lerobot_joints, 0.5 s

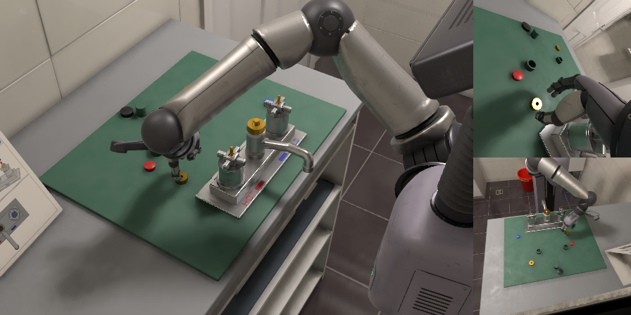R joints 130 13 43 91 -72 -89 138, 511 -105 51, -1 -1 -100, 16 -99 0, 42, tips 12 12 104, 20 66 105, 5 67 105, -8 34 55. Torso joints 612. Camera 148 544 815, 26 -66 -71, -93 -37 1
{"j1.pos": 130.1, "j2.pos": 12.6, "j3.pos": 43.3, "j4.pos": 91.2, "j5.pos": -72.4, "j6.pos": -88.6, "j7.pos": 137.6, "grip.pos": 52, "thumb_x.pos": 12.4, "thumb_y.pos": 12.1, "thumb_z.pos": 104.3, "index_x.pos": 20.3, "index_y.pos": 66.2, "index_z.pos": 104.9, "middle_x.pos": 5.2, "middle_y.pos": 66.7, "middle_z.pos": 105.1, "ring_x.pos": -8.1, "ring_y.pos": 33.6, "ring_z.pos": 55.3, "t1.pos": 612.2}

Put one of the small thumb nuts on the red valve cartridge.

{"j1.pos": 129.7, "j2.pos": 12.4, "j3.pos": 42.9, "j4.pos": 91.3, "j5.pos": -73.1, "j6.pos": -87.6, "j7.pos": 137.8, "grip.pos": 52, "thumb_x.pos": 12.3, "thumb_y.pos": 11.7, "thumb_z.pos": 104.3, "index_x.pos": 19.9, "index_y.pos": 66.1, "index_z.pos": 104.9, "middle_x.pos": 5.2, "middle_y.pos": 66.9, "middle_z.pos": 105.1, "ring_x.pos": -8.1, "ring_y.pos": 33.5, "ring_z.pos": 55.4, "t1.pos": 612.1}
